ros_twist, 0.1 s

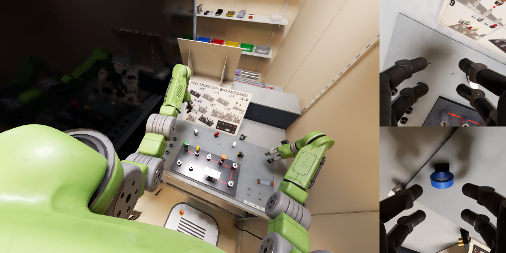R 586 -298 76, 18 18 -97, -71 70 0, 47, tips 18 -31 147, 18 31 147, -18 31 147, -18 -31 147. L 632 295 171, 0 0 -100, 41 -91 0, 37, tips 18 27 146, 18 -26 146, -18 -26 146, -18 26 146. Base. Camera 104 29 764, 56 24 -80, 39 -92 0

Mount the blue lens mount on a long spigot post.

right_twist: {linear: {x: 0.002, y: 0.000, z: -0.104}, angular: {x: 0.00, y: 0.00, z: 0.00}}
right_gripper: {position: 0.047}
right_thumb: {thumb_x: 0.000, thumb_y: 0.000, thumb_z: 0.000}
right_index: {index_x: 0.000, index_y: 0.000, index_z: 0.000}
right_middle: {middle_x: 0.000, middle_y: 0.000, middle_z: 0.000}
right_ring: {ring_x: 0.000, ring_y: 0.000, ring_z: 0.000}
left_twist: {linear: {x: 0.000, y: 0.000, z: 0.000}, angular: {x: 0.00, y: 0.00, z: 0.00}}
left_gripper: {position: 0.037}
left_thumb: {thumb_x: 0.000, thumb_y: 0.000, thumb_z: 0.000}
left_index: {index_x: 0.000, index_y: 0.000, index_z: 0.000}
left_middle: {middle_x: 0.000, middle_y: 0.000, middle_z: 0.000}
left_ring: {ring_x: 0.000, ring_y: 0.000, ring_z: 0.000}
cmd_vel: {linear: {x: 0.000, y: 0.000}, angular: {z: 0.00}}
